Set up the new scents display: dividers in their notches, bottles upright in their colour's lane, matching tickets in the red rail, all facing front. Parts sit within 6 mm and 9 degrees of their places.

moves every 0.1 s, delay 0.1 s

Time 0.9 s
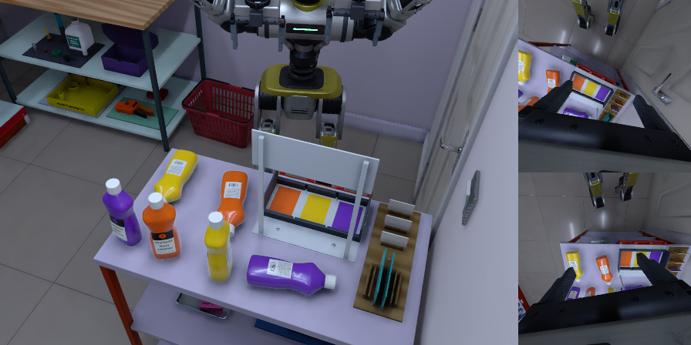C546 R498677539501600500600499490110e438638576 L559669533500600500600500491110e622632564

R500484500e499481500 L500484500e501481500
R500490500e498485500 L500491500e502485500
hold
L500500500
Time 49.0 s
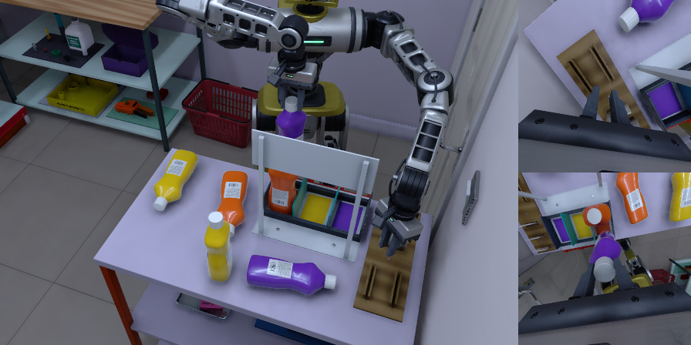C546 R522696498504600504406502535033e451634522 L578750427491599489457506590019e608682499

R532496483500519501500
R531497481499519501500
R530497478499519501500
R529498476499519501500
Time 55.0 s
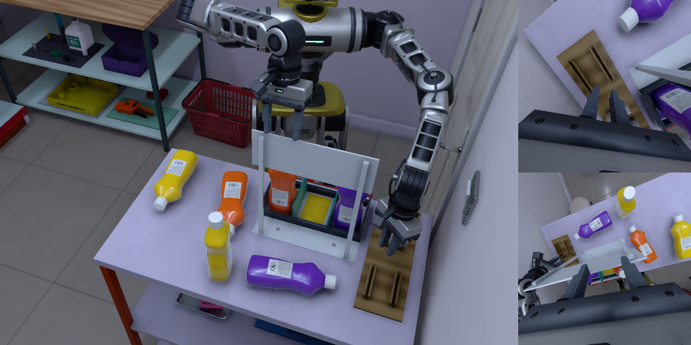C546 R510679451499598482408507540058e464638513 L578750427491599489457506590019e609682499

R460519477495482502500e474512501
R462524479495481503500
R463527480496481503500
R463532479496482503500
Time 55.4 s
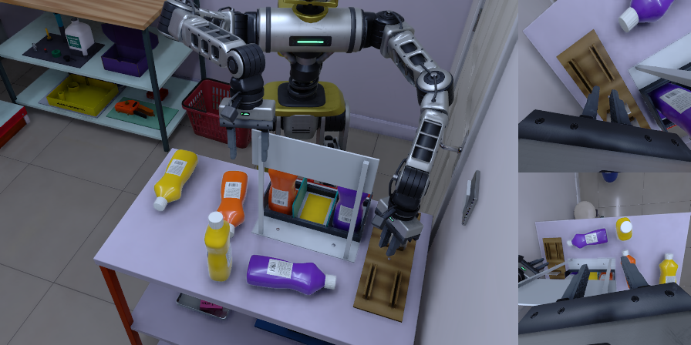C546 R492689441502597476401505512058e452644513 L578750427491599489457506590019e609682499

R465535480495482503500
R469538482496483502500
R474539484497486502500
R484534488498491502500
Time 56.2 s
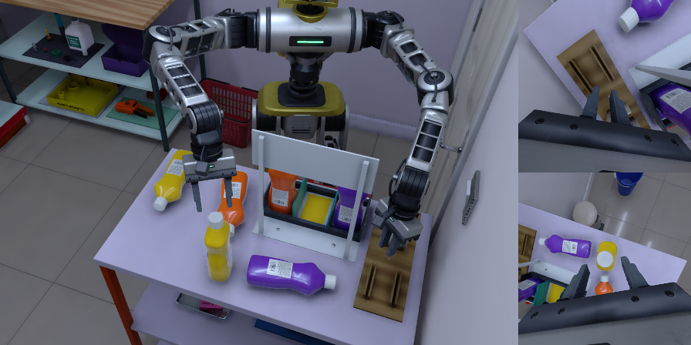C546 R474714429507595470402500480058e440660511 L578750427491599489457506590019e609682499

hold
hold
R500506498
R501514496
R501521495 L500500500
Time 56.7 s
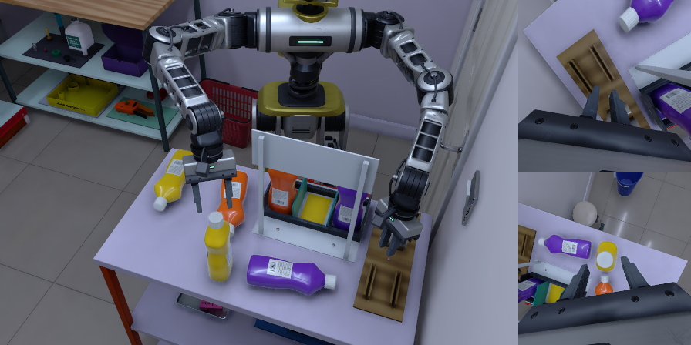C546 R474716429506595470402500480058e441662511 L578750427491599489457506590019e609682499

R501523494
R501519496
R501512498
R501506499
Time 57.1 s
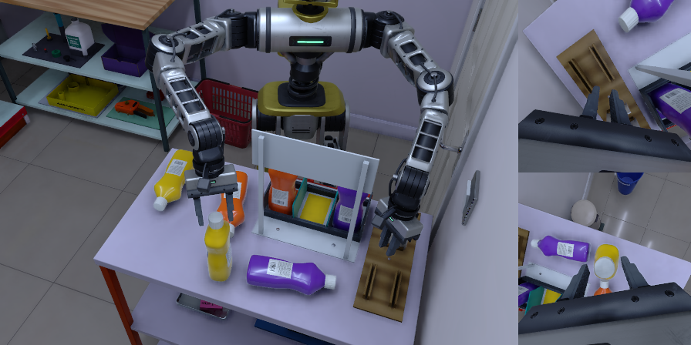C546 R475725427506595470402500480058e442665509 L578750427491599489457506590019e609682499

hold
hold
R499500500500500500460
R499500500500500500460
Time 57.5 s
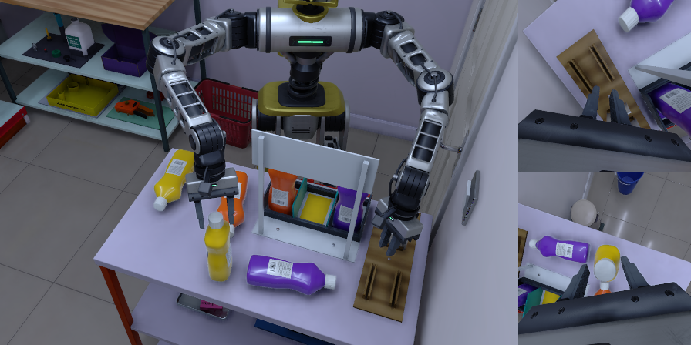C546 R475726427506595470402500480058e442666509 L578750427491599489457506590019e609682499

R500500500500500500460
R500500500500500500490
R500500500500500500490
R500500500500500500490
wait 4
R500492500
R501483501
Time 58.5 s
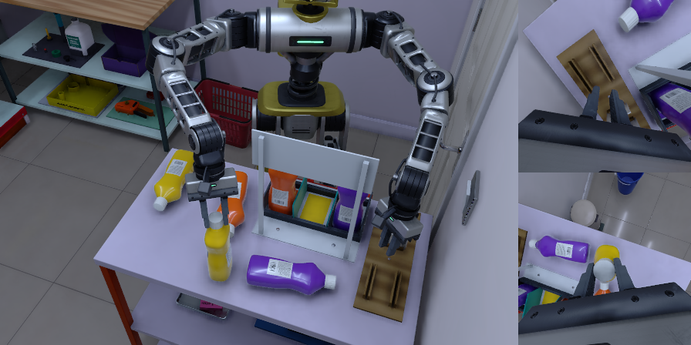C546 R475726427506595470402500480033e442666509 L578750427491599489457506590019e609682499

R502469507500503500500e500480506
R503459517501507501500e497474511
R504459530502512501500
R504466539502516501500
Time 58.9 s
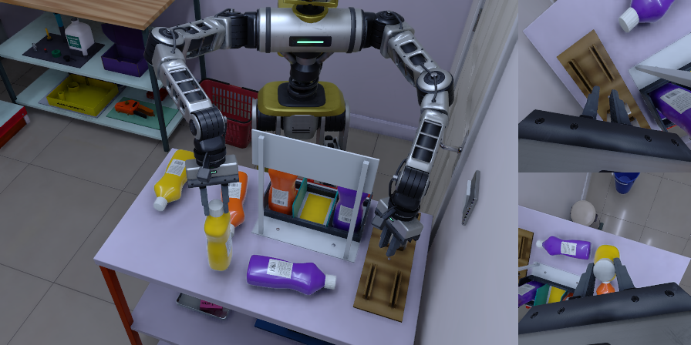C546 R475715430504596471401500485033e442659511 L578750427491599489457506590019e609682499

R504473544502517502500
R504477546502518502500
R504481547502518501500
R504484547501518500500e490483521
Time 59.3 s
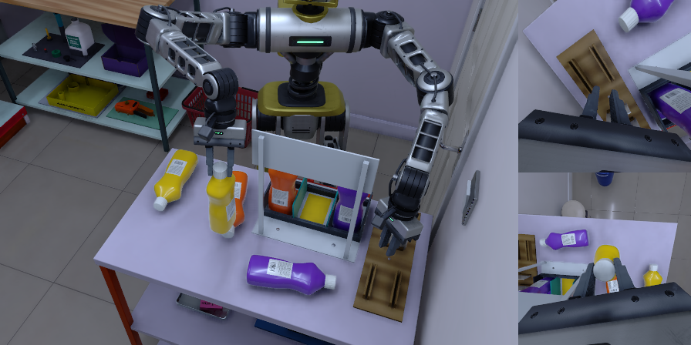C546 R477702451494597475401497514033e435648522 L578750427491599489457506590019e609682499

R505487547500519500500e491484521
R507488547500519500500e492487519
R511491547500518499500e495488517
R515493545499518498500e499487514
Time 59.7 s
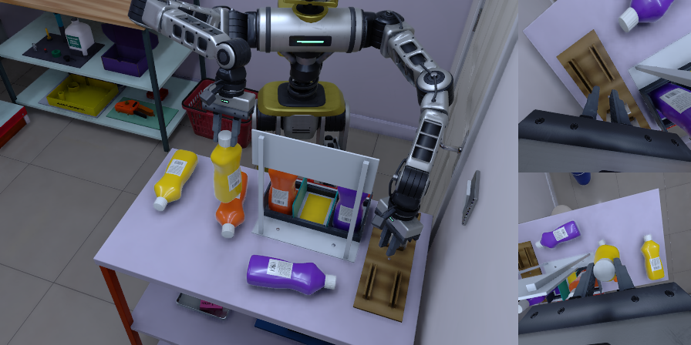C546 R480697469488597477407497537033e432643529 L578750427491599489457506590019e609682499

R523495543499518498500e506485509
R532496540500518497500e515482503
R540498535501517497500
R545498529502515497500
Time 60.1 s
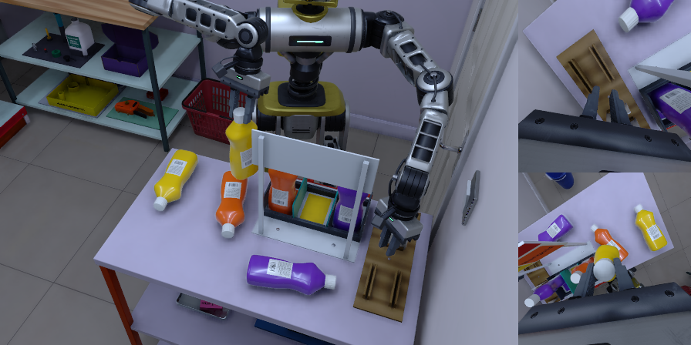C546 R491695489486597480423502563033e437635532 L578750427491599489457506590019e609682499

R549499523502514497500
R551499518502513497500
R552499512503514498500
R553499506503515498500e553489487
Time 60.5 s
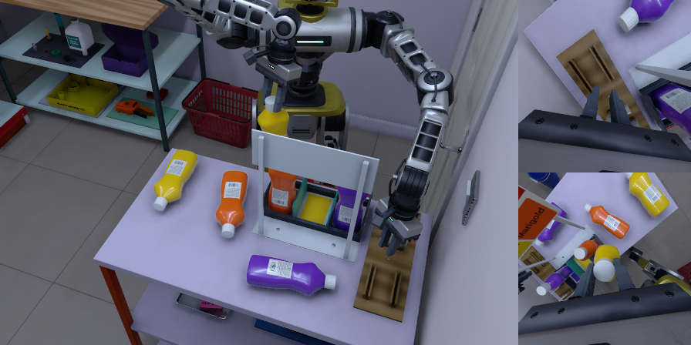C546 R510695498486598486436502577033e450629528 L578750427491599489457506590019e609682499

R550499497502516499500e554493488
R545499489501517501500e552499489
R534499479501517503500e547505489
R523499471500517504500
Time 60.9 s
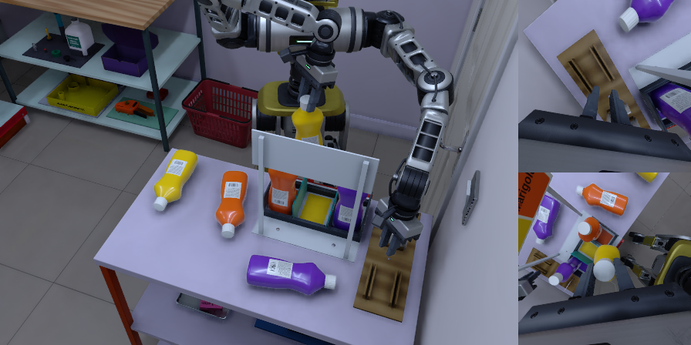C546 R531695498483598493457499590033e473626523 L578750427491599489457506590019e609682499

R513499465499517504500
R506501463498517505500
R501507461497516505500
R498514463497514505500
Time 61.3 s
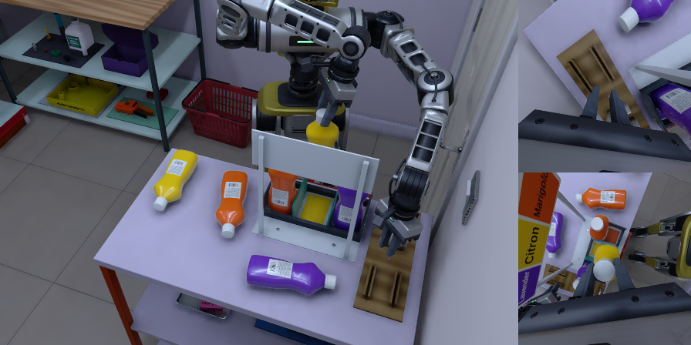C546 R538696483475597498482497598033e489631518 L578750427491599489457506590019e609682499

R497517475498509503500
R498517488498504502500
R499511497
R499505500500500500500
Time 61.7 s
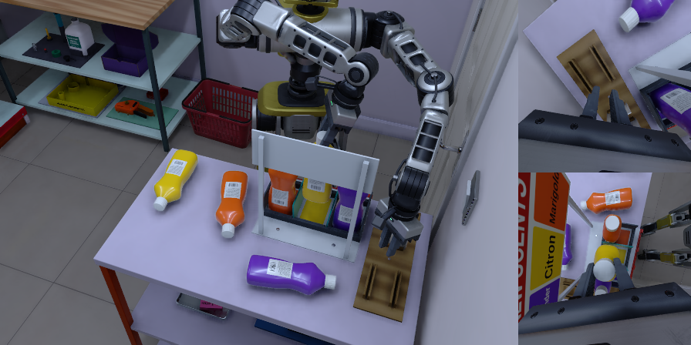C546 R537703472469595499497500600033e496639513 L578750427491599489457506590019e609682499

hold
hold
hold
hold
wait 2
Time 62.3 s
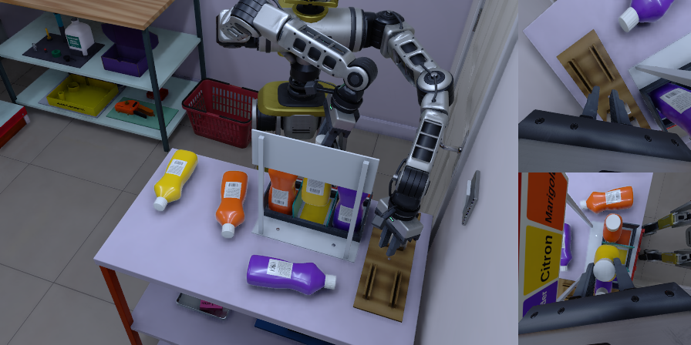C546 R537705472469595499497500600033e496639513 L578750427491599489457506590019e609682499

R500498501
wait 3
R500504500
R500512500500501500500
R500522501
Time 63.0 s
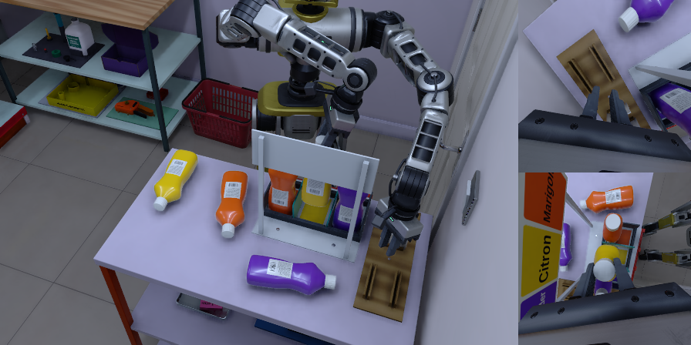C546 R537706472469595499497500600033e496639513 L578750427491599489457506590019e609682499

R501528501
R501528501
R500525500
R500519500
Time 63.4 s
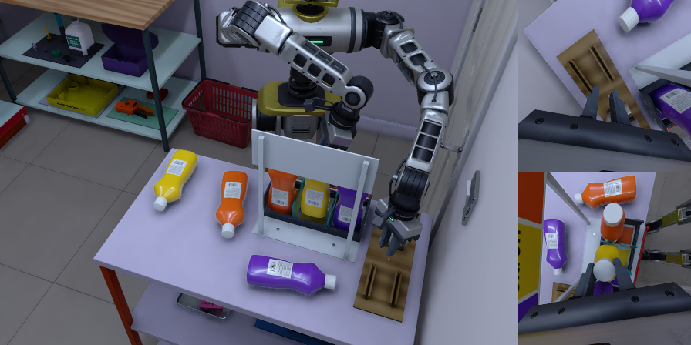C546 R537719472469595499497500600033e496643510 L578750427491599489457506590019e609682499

R500513501
R500508501
R500506501
hold
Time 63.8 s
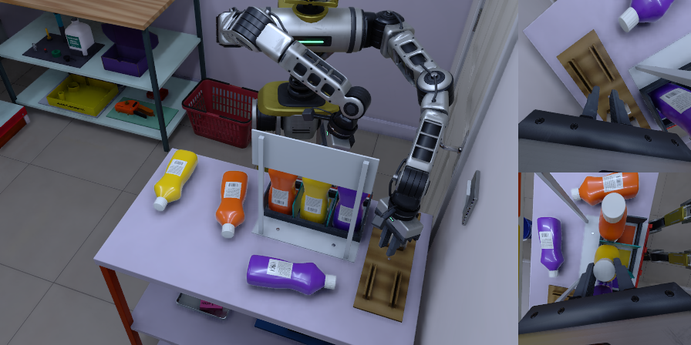C546 R537725472469595499498500600033e497646508 L578750427491599489457506590019e609682499

hold
R500500500500500500517
hold
hold
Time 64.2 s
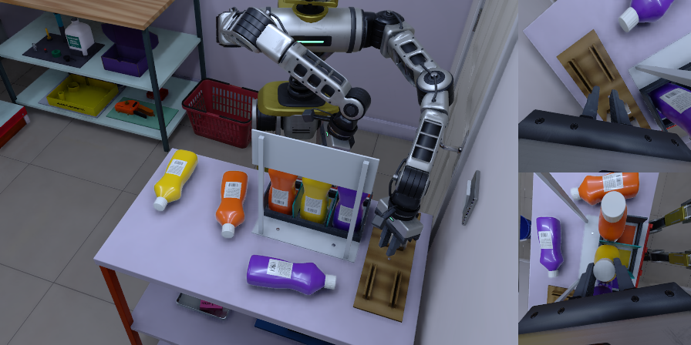C546 R537725472469595499498500600047e497647508 L578750427491599489457506590019e609682499

hold
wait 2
R501492500
R502482500500499500508
R498471503500497499500
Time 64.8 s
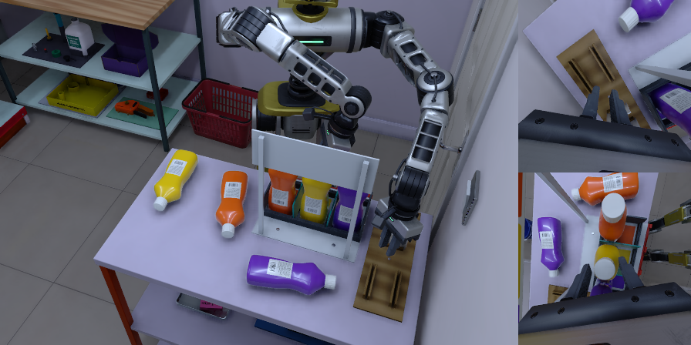C546 R537721472469595499497500600058e497645509 L578750427491599489457506590019e609682499

R490466506501495497500
R472474510503491495500
R456488514504486493500
R450498515504484491500
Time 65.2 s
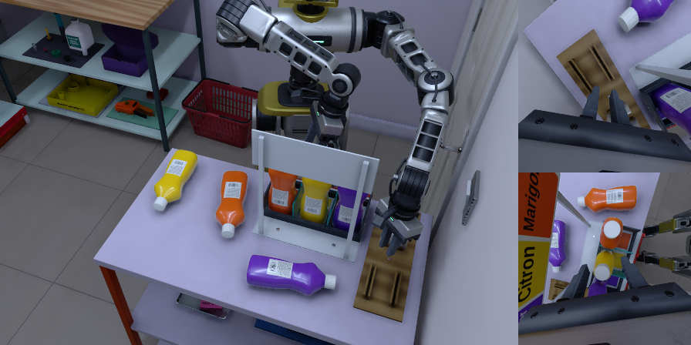C546 R529711475475597498486498599058e487638512 L579750427491599489457506590019e609682499

R449503515504483491500
R449507513505483492500e437502515
R449510511505483493500
R449512508505483493500
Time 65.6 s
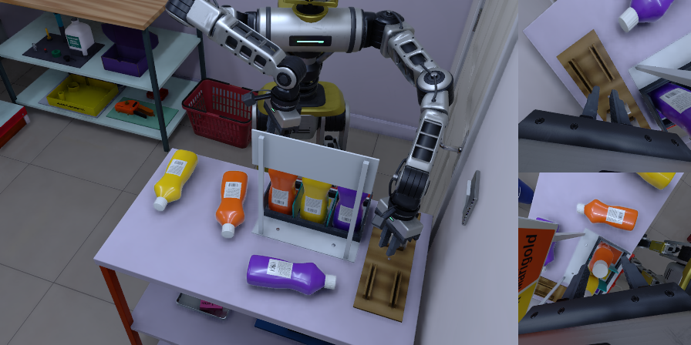C546 R504714482490599500458496590058e452637519 L578750427491599489457506590019e609682499

R449515504505483493500e444528515
R449518500505484494500e450535514
R450521496506484495500e460535513
R451522493506483496500e467537512
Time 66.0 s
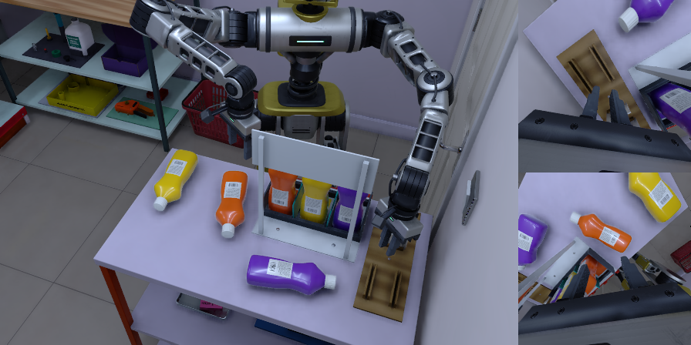C546 R484720483499600505438495579058e434647524 L578750427491599489457506590019e609682499

R452523492506484496500
R452523492506485495500
R452523492506485495500
R452524492506485495500
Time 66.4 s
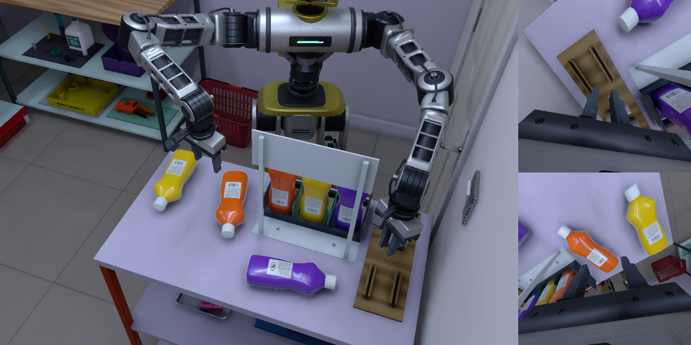C546 R463730479504599515421494561058e422661529 L578750427491599489457506590019e609682499

R452524492506485495500e492523502
R452525494506485494500
R453527495506485494500
R457530496505487495500
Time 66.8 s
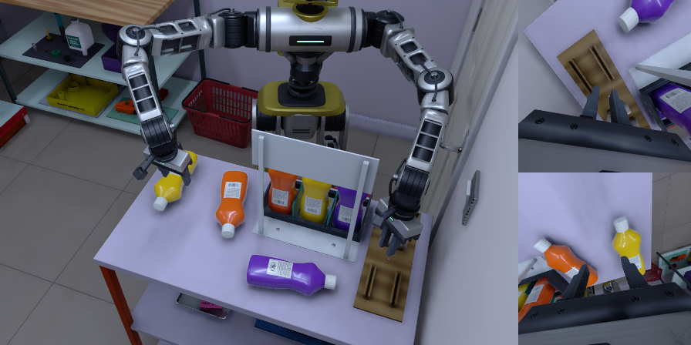C546 R442741477508596526409497542058e418671530 L578750427491599489457506590019e609682499

R463532498504489496500
R477530501503492497500
R491525502501496499500
R498515502
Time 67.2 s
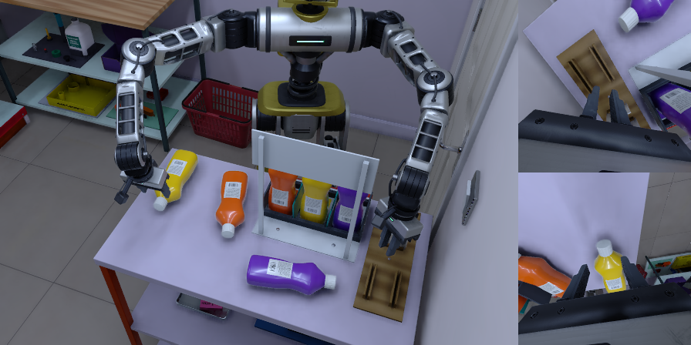C546 R428756477510594533404500528058e420679526 L578750427491599489457506590019e609682499

R500506501
hold
hold
hold
R501505500
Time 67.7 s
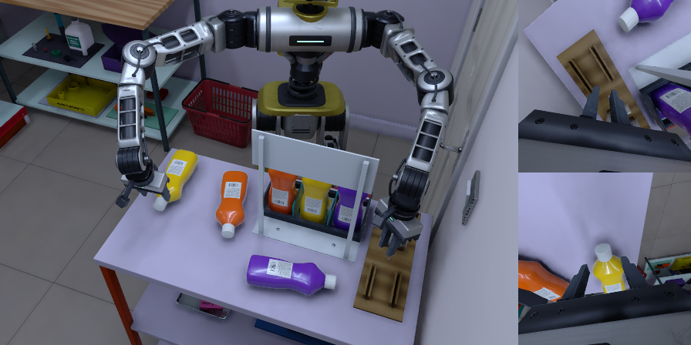C546 R428758477509594533404500528058e420680526 L578750427491599489457506590019e609682499

R501512501
R501520502
R501526504
R501525504
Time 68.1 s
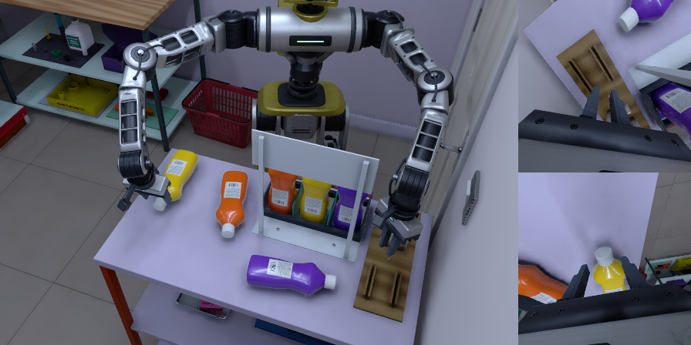C546 R428762477509594533404500528058e420682525 L578750427491599489457506590019e609682499

R501520504500499500500
R501514503
R500510502
R500505501
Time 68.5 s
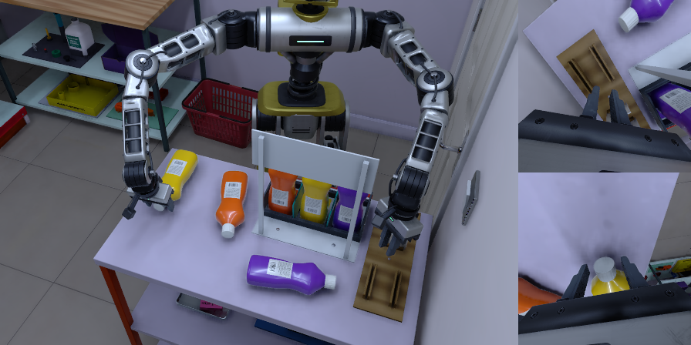C546 R429772479509594533404500527058e421686524 L578750427491599489457506590019e609682499

hold
hold
R500500500500500500475
hold
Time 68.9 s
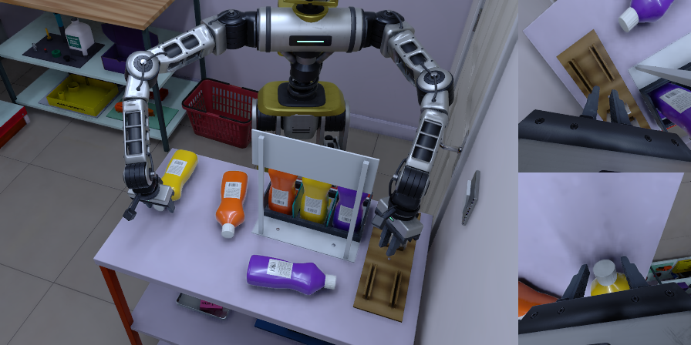C546 R429773479509594533404500527058e421686524 L578750427491599489457506590019e609682499

hold
hold
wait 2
R500493501
R501484501e497488502
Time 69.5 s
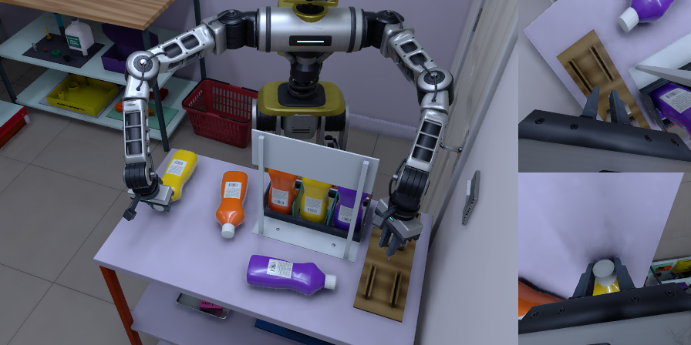C546 R429773479509594533404500527034e421686524 L578750427491599489457506590019e609682499

R501473501e495485505
R500464501501500499500e494484509
R500457502
R501453502501501500500
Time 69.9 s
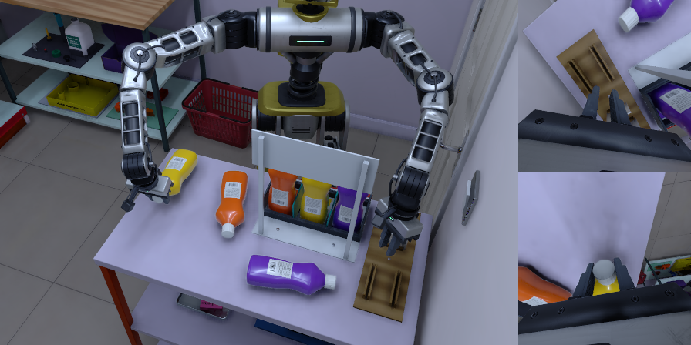C546 R429763480509594533404500527034e419681527 L578750427491599489457506590019e609682499

R502451505
R503452510501500500500
R505456518502500499500
R507461525
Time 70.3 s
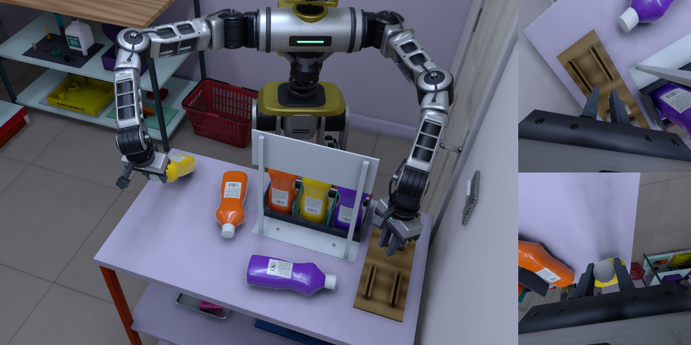C546 R430743483509594534404500527033e415674534 L578750427491599489457506590019e609682499

R508469530
R509478531501500500500
R507486525
R505491517
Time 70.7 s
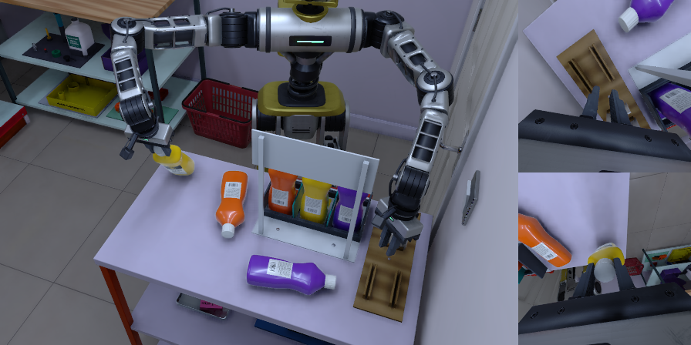C546 R433730495510593535404500527033e410673546 L578750427491599489457506590019e609682499

R502495508
hold
hold
R500499500501500500490
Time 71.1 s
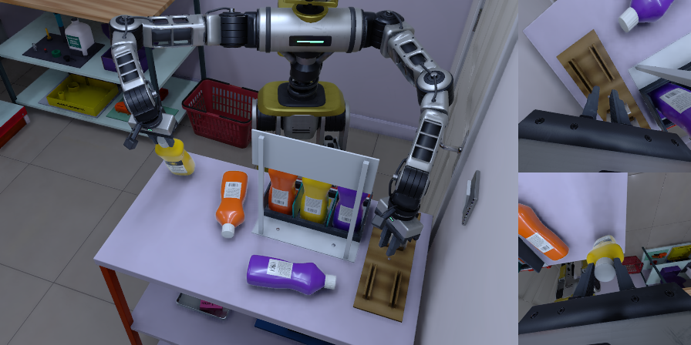C546 R434728500510593535404500528033e408674549 L578750427491599489457506590019e609682499

R501499500501500500490
R501499500501500500490
hold
R500498501501500499500
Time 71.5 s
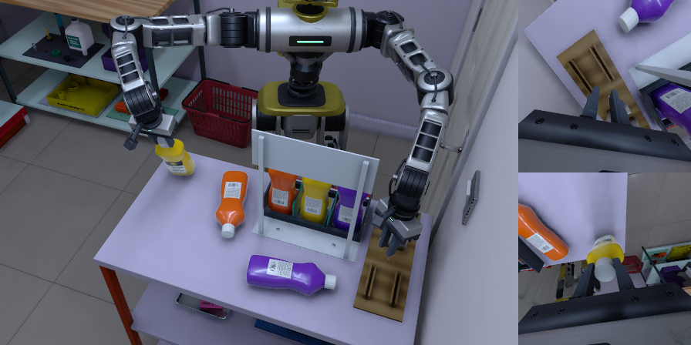C546 R434728499510593536404500528033e409674549 L578750427491599489457506590019e609682499

hold
hold
hold
hold
R501490500
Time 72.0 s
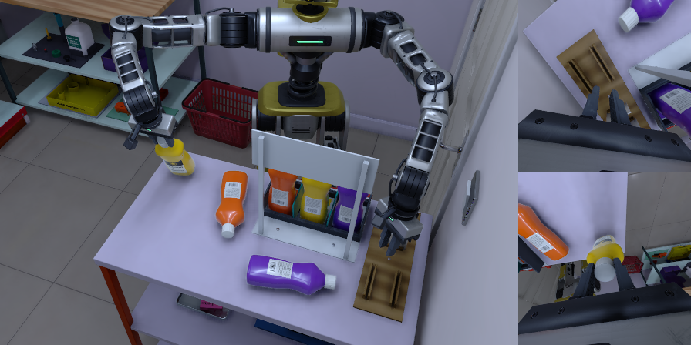C546 R434728500510593535404500528033e409674549 L578750427491599489457506590019e609682499

R502482500500498499500
R509477499497493499500
R516477499494488498500e501491501
R519479498492485497500
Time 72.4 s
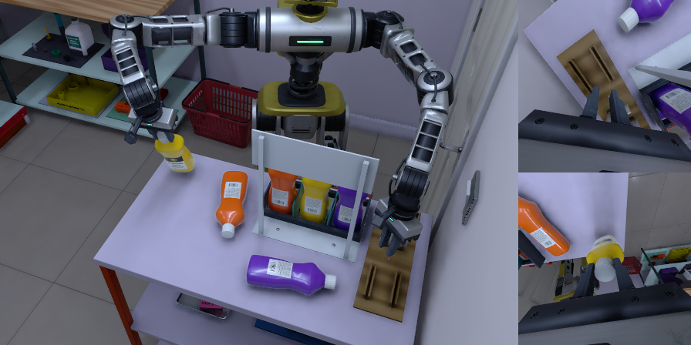C546 R436722499509594533403501523033e409673550 L578750427491599489457506590019e609682499

R520483498491484497500
R520487498492484498500
R521488498492484498500
R522489498492484499500
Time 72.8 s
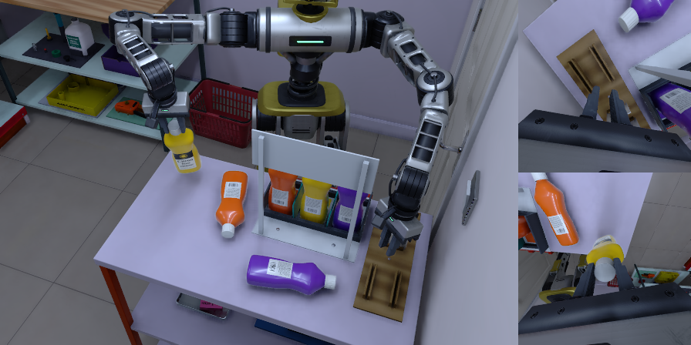C546 R444716499506597522400506499033e409670550 L578750427491599489457506590019e609682499

R522490499492484499500
R522490500493484499500
R523490500493483500500
R524491500493483501500
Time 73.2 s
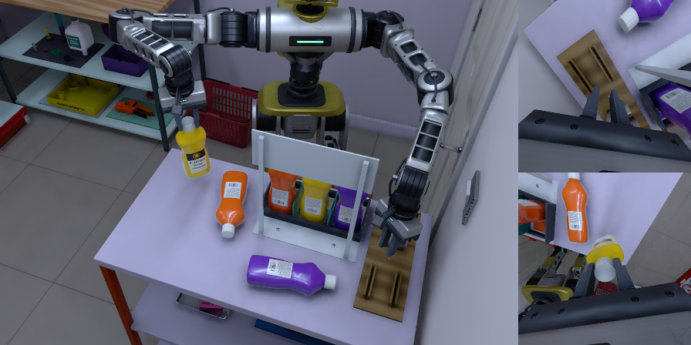C546 R455712498503600508405505470033e410668549 L578750427491599489457506590019e609682499

R524491500493483501500
R524490501493483500500e505489494
R525490501493483501500e506487493
R526490502494483502500e508487489
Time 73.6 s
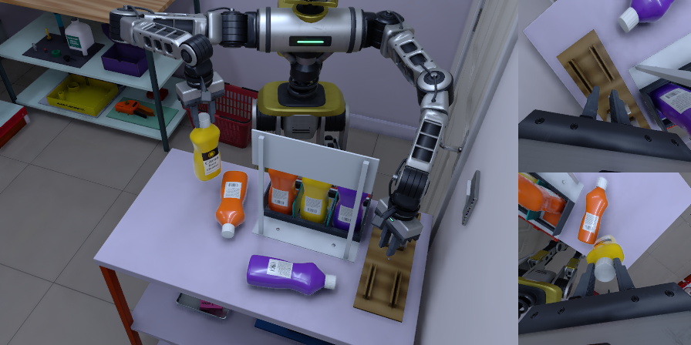C546 R465709498501600498414500449033e411665546 L578750427491599489457506590019e609682499

R528490503495482501500e509488487
R529491504496482501500e511486486
R530490505497482501500e513484485
R531489506498482502500e515483483
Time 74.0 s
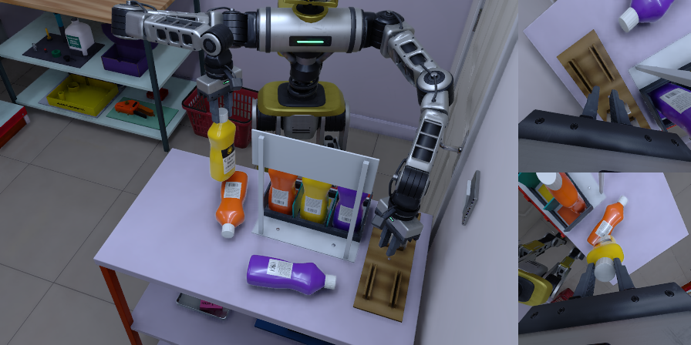C546 R477705499501600490431494428033e415659541 L578750427491599489457506590019e609682499

R532489507499482501500e517483483
R533490507500481501500
R533490507501481501500
R532490507501482500500
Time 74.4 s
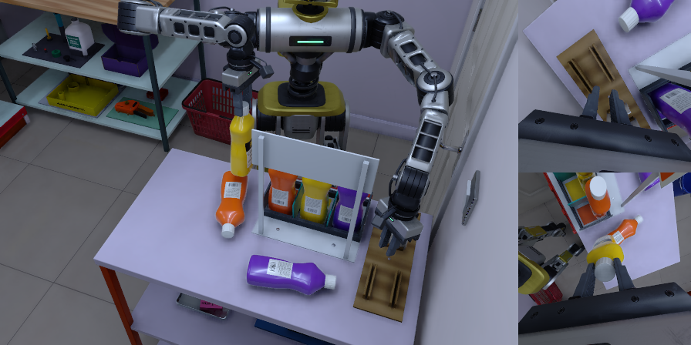C546 R491702502502599489455492411033e423652533 L578750427491599489457506590019e609682499

R531490506502482500500
R530491505503482500500
R530492503503482500500
R529492502502482499500e523491486
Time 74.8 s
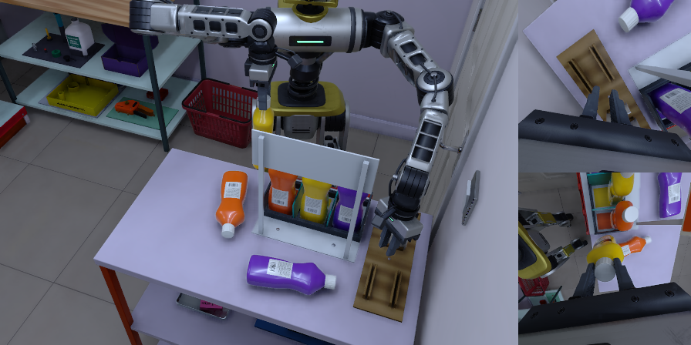C546 R505698505504600494481495402033e433648524 L578750427491599489457506590019e609682499

R527492501502482499500
R525493499502481500500
R524495497502481500500
R522495494501482500500
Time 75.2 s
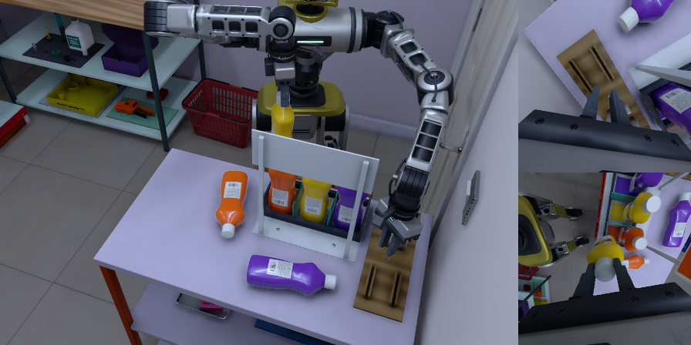C546 R517696505506600500509499400033e443645518 L578750427491599489457506590019e609682499

R521495493501482499500
R520495492501482499500
R519497491500482500500
R519498490500481500500
